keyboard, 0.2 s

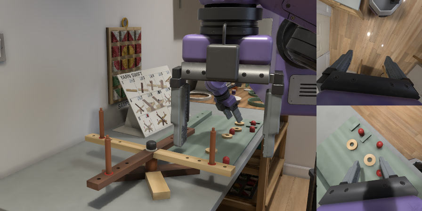R 345 415 1453, 49 83 27, 49 -1 -87, 56. L 78 136 381, 0 100 0, 95 0 -32, 94. Base. Camera 490, 0 24 97, 100 0 0

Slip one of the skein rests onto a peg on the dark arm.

R> d6 f2 w3
